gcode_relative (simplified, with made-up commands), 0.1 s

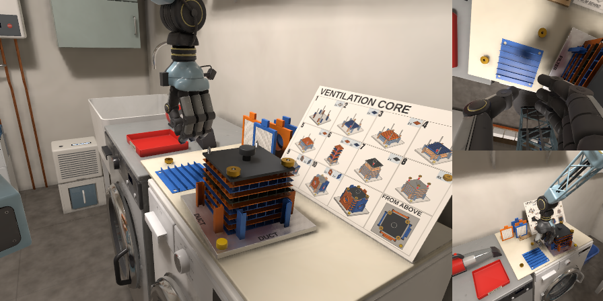R 588 40 172, 1 1 -100, -11 -99 -1, 34, tips 0 -30 176, 30 28 178, 0 28 178, -30 27 178. Base. Camera 92 -519 402, 71 60 -36, 65 -76 3

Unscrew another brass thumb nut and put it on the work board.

G91 G1 X-6.5 Y-19.2 Z10.5 A0.4 B-0.2 C-10.1 S34.1
